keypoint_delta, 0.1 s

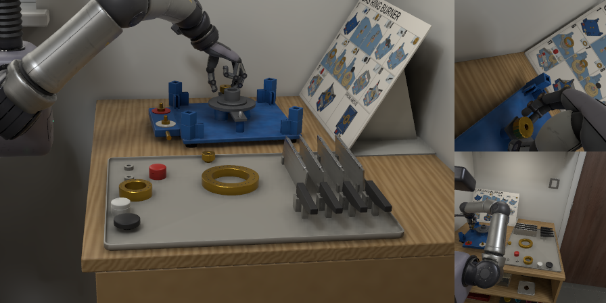R 3 480 1673, -1 100 -1, 95 2 33, 33, tips 11 17 104, 20 62 105, 5 62 105, -9 35 51. Base. Camera 549, 1 36 93, 100 -2 0

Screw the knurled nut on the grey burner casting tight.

R500500498518501472488501529t500500500i500500500m500500501r501499504 B500500500
